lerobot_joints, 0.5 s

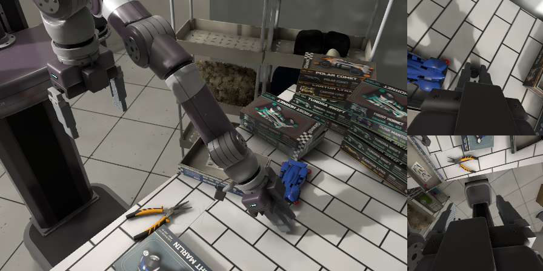R joints -27 24 0 105 0 52 27, 414 -10 283, 0 0 -100, 0 -100 0, 94. L joints -4 74 28 28 -52 20 70, 723 207 24, 60 23 -77, 36 -93 0, 23. Torso joints 727. Camera 893 -230 670, -51 54 -67, 73 68 -1
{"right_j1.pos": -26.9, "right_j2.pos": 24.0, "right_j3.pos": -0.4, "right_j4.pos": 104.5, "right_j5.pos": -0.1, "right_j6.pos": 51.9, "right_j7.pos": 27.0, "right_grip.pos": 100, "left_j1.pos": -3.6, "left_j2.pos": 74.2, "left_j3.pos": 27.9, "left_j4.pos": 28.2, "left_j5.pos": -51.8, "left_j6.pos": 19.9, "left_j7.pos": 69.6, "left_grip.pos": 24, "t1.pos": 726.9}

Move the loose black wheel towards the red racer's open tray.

{"right_j1.pos": -26.9, "right_j2.pos": 24.0, "right_j3.pos": -0.4, "right_j4.pos": 104.5, "right_j5.pos": -0.1, "right_j6.pos": 52.0, "right_j7.pos": 27.0, "right_grip.pos": 100, "left_j1.pos": -5.5, "left_j2.pos": 61.0, "left_j3.pos": 38.7, "left_j4.pos": 33.6, "left_j5.pos": -55.9, "left_j6.pos": 15.0, "left_j7.pos": 70.3, "left_grip.pos": 0, "t1.pos": 726.8}
